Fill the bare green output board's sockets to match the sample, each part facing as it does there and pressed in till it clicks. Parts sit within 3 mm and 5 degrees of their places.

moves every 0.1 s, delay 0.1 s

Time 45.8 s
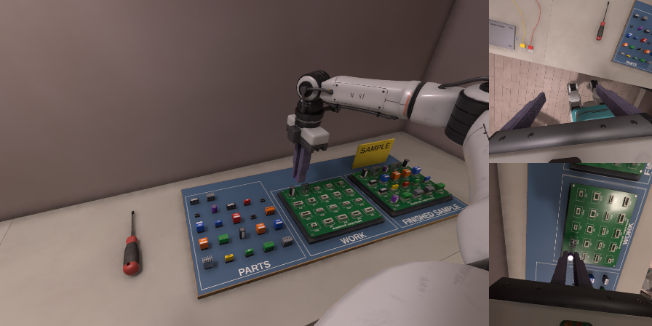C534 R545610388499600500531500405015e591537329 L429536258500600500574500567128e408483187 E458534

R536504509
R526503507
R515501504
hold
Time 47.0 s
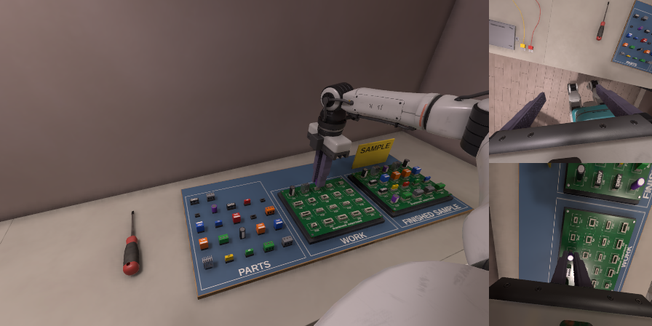C534 R557618391500600500531500405015e594540327 L429536258500600500574500567128e408483187 E458534

R500509500
R501509500
R502513500
R501516500
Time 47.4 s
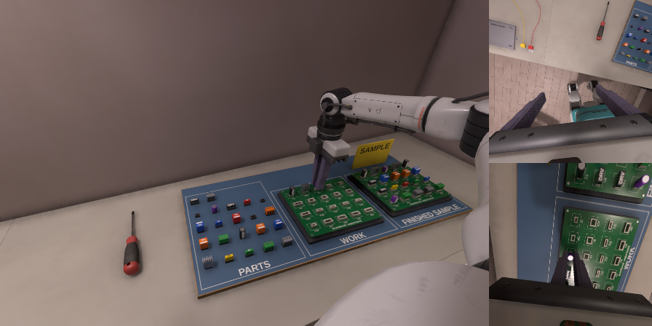C534 R557621392500600501531501405015e594540327 L429536258500600500574500567128e408483187 E458534

R499515499
R497516499
R496516498
R498516498
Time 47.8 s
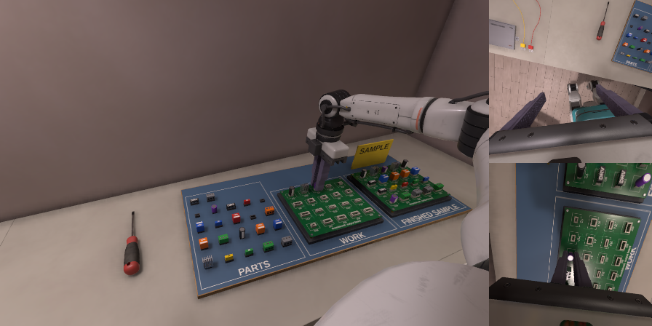C534 R557621392501600501530501405015e593540329 L429536258500600500574500567128e408483188 E458534

R499514499
R500509499
R500503500
R500500500
